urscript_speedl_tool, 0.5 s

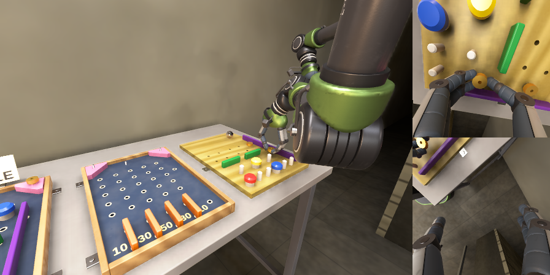R 421 151 837, 0 100 0, -5 0 100, 126, tips 0 -75 146, 12 74 147, -12 74 147. L 247 302 669, 0 100 0, -68 0 73, 17, tips 0 17 144, 12 -16 146, -12 -17 146. Base. Camera 336, 0 36 93, 100 0 0

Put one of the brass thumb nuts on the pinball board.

speedl(in_tool([0.000, 0.000, 0.000, 0.00, 0.00, 0.00]), a=5) # right
rq_move(0) # right
set_thumb([0.000, 0.000, 0.000]) # right
set_index([0.000, 0.000, 0.000]) # right
set_middle([0.000, 0.000, 0.000]) # right
speedl(in_tool([0.165, 0.106, -0.050, 0.00, -0.01, -0.44]), a=5) # left
rq_move(251) # left
set_thumb([0.000, 0.000, 0.000]) # left
set_index([0.000, 0.000, 0.000]) # left
set_middle([0.000, 0.000, 0.000]) # left
set_base([0.000, 0.000, 0.000])
